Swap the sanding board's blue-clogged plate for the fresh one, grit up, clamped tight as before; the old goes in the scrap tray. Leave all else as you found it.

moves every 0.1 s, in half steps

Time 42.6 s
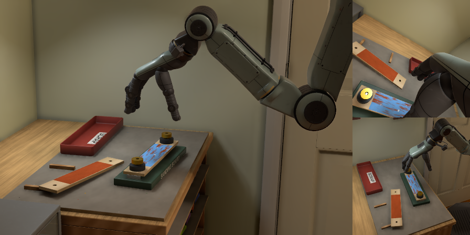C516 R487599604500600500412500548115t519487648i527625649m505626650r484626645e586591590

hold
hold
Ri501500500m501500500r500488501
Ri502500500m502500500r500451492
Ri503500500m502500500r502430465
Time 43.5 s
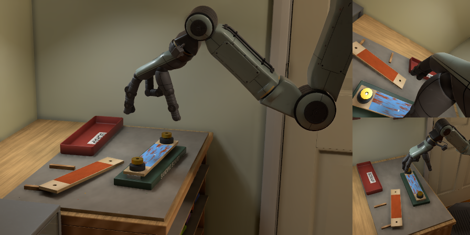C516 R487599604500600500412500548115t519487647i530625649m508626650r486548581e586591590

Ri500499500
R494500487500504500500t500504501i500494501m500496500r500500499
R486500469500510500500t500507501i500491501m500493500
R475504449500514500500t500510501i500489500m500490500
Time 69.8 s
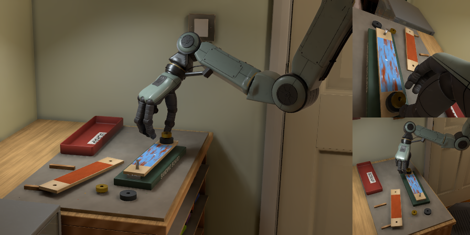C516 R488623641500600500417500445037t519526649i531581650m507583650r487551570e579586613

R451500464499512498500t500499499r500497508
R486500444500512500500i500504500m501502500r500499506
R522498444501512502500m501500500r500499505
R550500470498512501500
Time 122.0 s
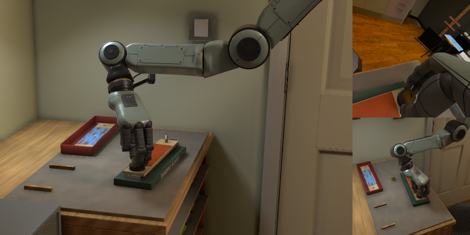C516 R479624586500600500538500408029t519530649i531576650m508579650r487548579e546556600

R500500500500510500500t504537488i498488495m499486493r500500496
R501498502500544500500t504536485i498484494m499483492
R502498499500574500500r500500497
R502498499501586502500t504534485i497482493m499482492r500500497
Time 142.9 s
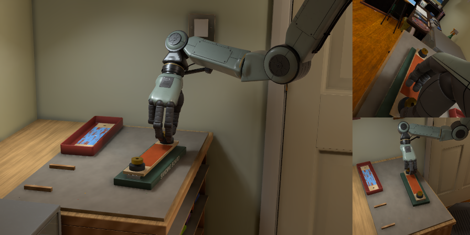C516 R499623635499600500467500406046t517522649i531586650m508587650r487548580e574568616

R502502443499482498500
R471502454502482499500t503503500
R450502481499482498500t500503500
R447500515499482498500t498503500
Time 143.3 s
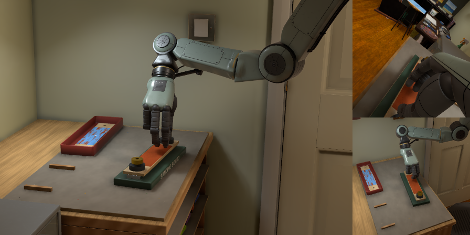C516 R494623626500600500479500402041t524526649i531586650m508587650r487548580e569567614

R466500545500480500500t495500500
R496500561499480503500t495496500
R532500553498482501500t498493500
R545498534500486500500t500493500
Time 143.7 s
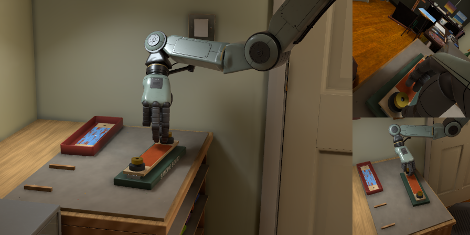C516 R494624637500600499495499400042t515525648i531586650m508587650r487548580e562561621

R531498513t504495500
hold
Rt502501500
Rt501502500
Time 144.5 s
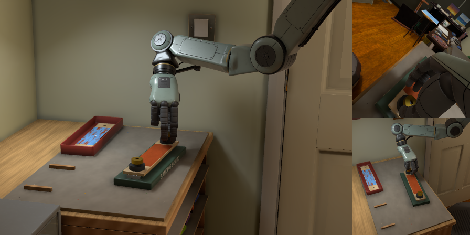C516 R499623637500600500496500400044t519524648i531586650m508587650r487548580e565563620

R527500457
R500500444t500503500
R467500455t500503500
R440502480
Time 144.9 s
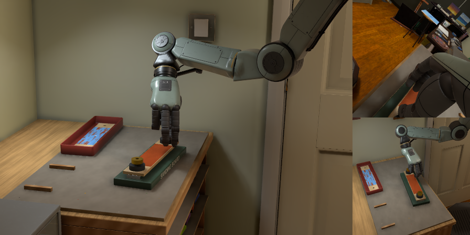C516 R497623627500600500496500400040t522528649i531586650m508587650r487548580e568567615

R442502518t497501500
R463500552t496498500
R499500562t497495500
R532500551t499494500
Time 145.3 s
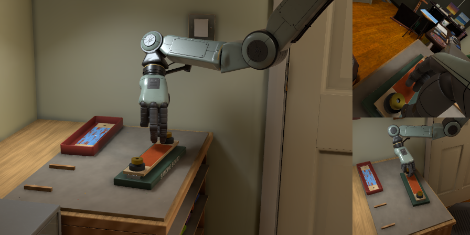C516 R492624636500600500497500400040t517528648i531586650m508587650r487548580e560560621

R552500520t501495500
R556500490
R539500461t504500500
R511500442t503502500
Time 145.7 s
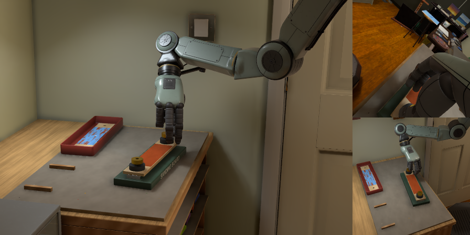C516 R502623632500600500496500400045t519522649i531586650m508587650r487548580e569566618

R473502450t501503500
R445502472t500503500
R439500510t496502500
R453500544t495499500
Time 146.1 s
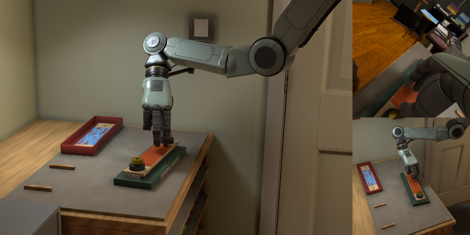C516 R492624629501600500496500400036t521531648i531587650m508587650r487548580e563563616

R478500559t495495501
R502500557t498497501i500499500m500499500
R525498543t500504500i500495500m500496500
R539498532t501509500i500492500m500492500
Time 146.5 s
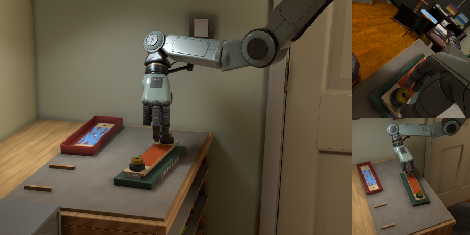C516 R494624640500600500496500400035t518530649i531583650m508584650r487548580e560559623

R530500516i500490500m500490500
R511500505i500495500m500495500
Rt500504500i500494500m501500500
Rt501503499i499498499m500497499
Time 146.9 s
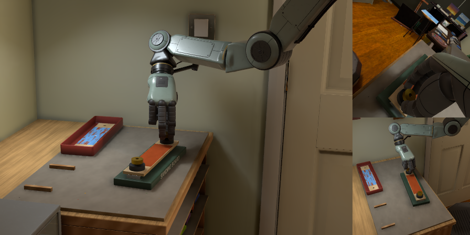C516 R496624641500600500497500400023t519536649i531576650m508579650r487548580e563561623

R500500500500530500500t502518494i498490497m500489496r500500497
R500500500500566500500t503530488i497484494m499483493r500500496
R501500502500584500500t502525491i498486496m499486495
R501500502500588500500t502527490i498485495m499485494r500500496
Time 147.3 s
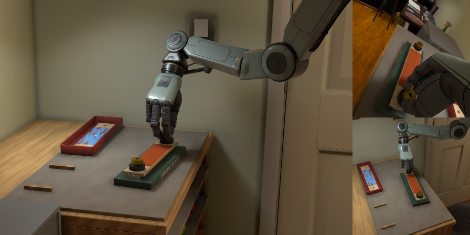C516 R497624641501600500449500414019t520538648i531575650m508577650r487548576e573567619

R500500500501590502500t503531487i497483494m499483493
R500500500501586502500t503530488i497484494r500500497
R500500500501584502500t503529489i497485495m500485494r500501497
R498500501502578499500t502527490i497485495r500501497
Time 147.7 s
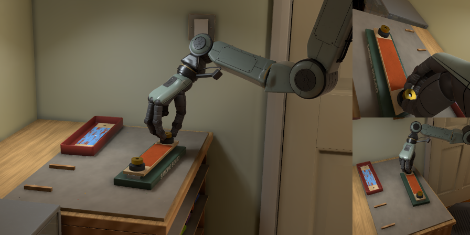C516 R497624640500600499410500456019t520538648i532575650m508577650r487549572e589575607

R498500501502570499500t502526490i497486495m500486494r500501497
R500500500501566502500t502524491i497487496m499487495r500501497
R500500500501562502500t502523492i497488496
R499498503502558499500i498489496m499488495r500501498
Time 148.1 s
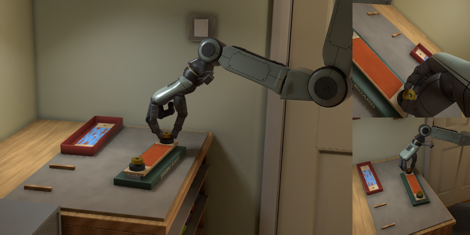C516 R497624640500600499401500511019t520537648i531575650m508577650r487550568e599578597

R499498503502556499500t502522492r500502499
R499498503501546502500t501522492
R499498503500524500500t501523492
Rt501526491i497488496m499487495
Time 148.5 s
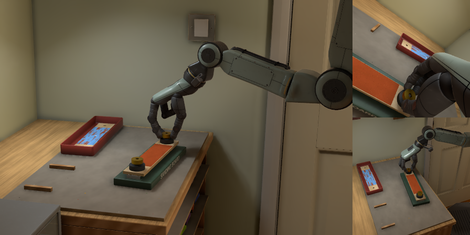C516 R496624640500600500407500537019t520537648i531574649m508576649r487552567e602579594

Rt502527490i497487496m499487494
hold
R499498503500510500500
R499498503500532500500
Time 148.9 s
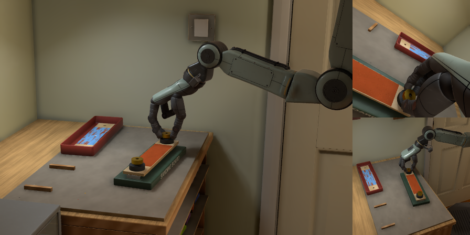C516 R496624640500600500409500540019t520537648i531574650m507576649r487552567e602579594

R501498502502550499500
R501498502502556499500
R499498503499558498500
R499498503499558498500
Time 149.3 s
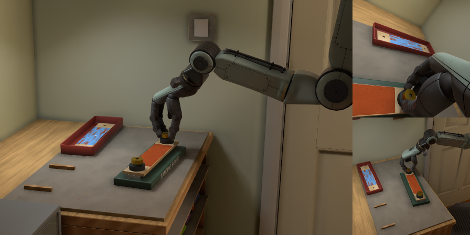C516 R496624640500600499436500577019t519537648i531574650m507576649r487552567e601579593

R501498502502560499500t501527490m500488495
R501498502501566497500
R501498504499570498500
R502498503499574498500t505525491i498489496
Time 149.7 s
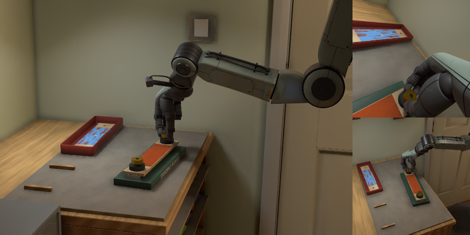C516 R496624640498600500481500598018t514537648i531572649m507577649r487552567e592577594

R504498502499580496500t507525492i498491497
R504498502499584496500t509523492i498492497m500488495
R504498502498588497500t510523493
R504498502498582497500t511522493i498493497
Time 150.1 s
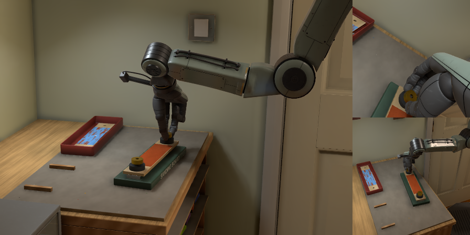C516 R495624640498600500542500591018t511538647i531571649m508577649r487552567e574572596

R506496501499550496500t513522493
Rt516522493
Rt517523493m499487495
Rt517524493m499486495
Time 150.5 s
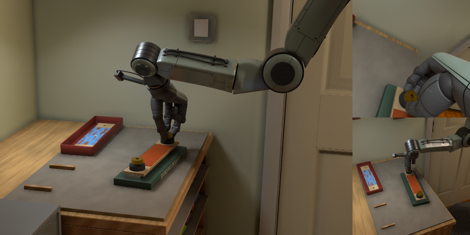C516 R495624640500600501554499584017t511538647i531571649m508578649r487552567e567569597

hold
hold
Rt509511498i499497499m499493498
Rt500499500i500500499m500499500
R504494499i500501500m500501500
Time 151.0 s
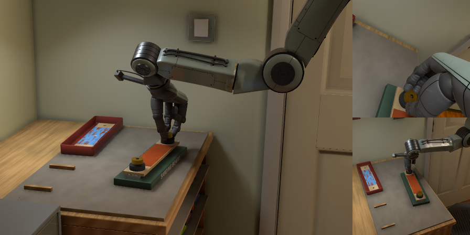C516 R495624641500600501554499584019t510537647i531571649m508578650r487552567e567569597

Rt501500500
R503496498497502499500t501500499i500501500m500501499
R503496498t501501500
R502486499499494498500t501497500i499503500m500503500
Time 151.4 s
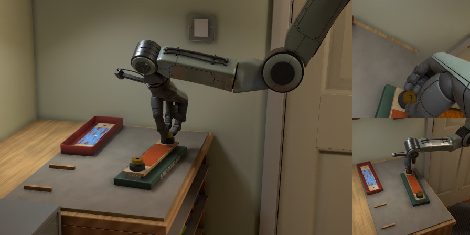C516 R496623640500600500555500584023t510535647i532574649m508579649r487552567e567569597

R502470499500482500500t504492500i499509500m500507500r500498504
R502452499500476500500t506489501i499514501m500510501r500497507
R502438499500474500500t506489501i500514501m500511500r500497508
R500430500500472500500t504489501i500512501m500511500r500499507
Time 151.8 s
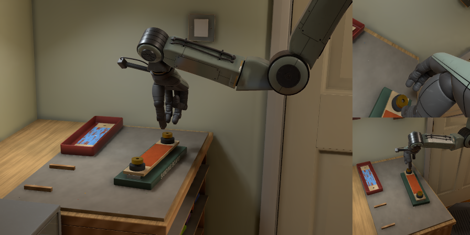C516 R496615640500600500543500590041t515526648i531585650m508588650r487549573e571571596

R500430500500472500500t503489500i500511500m500511500r500499505
R500440500500474500500t502490500i500510500m500509500r500500503
R500456500500474500500i500506500m500505500
R500474500502480499500m500501500r500500501
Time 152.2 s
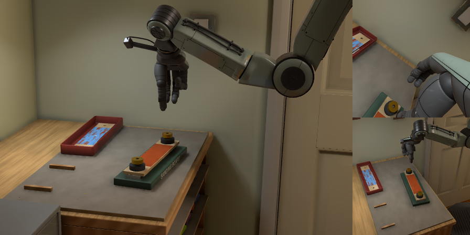C516 R496600640500600500520500598069t519513648i531600650m508601650r487549579e574572596

hold
hold
hold
hold
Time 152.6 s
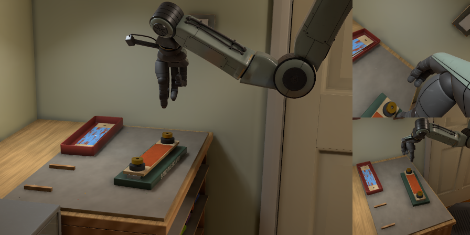C516 R496599640500600501517499599070t519512648i531600650m508601650r487548580e574572596

hold
hold
hold
hold
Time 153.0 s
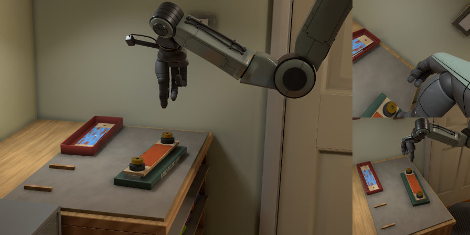C516 R496599640500600501517499599070t519512648i531600650m508601650r487548580e574572596

hold
hold
hold
hold
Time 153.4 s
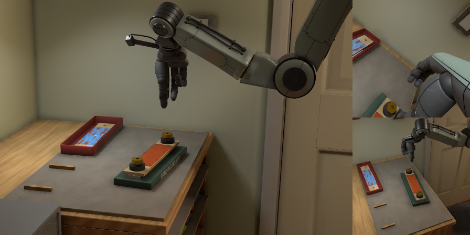C516 R496599640500600501517499599070t519512648i531600650m508601650r487548580e574572596

done
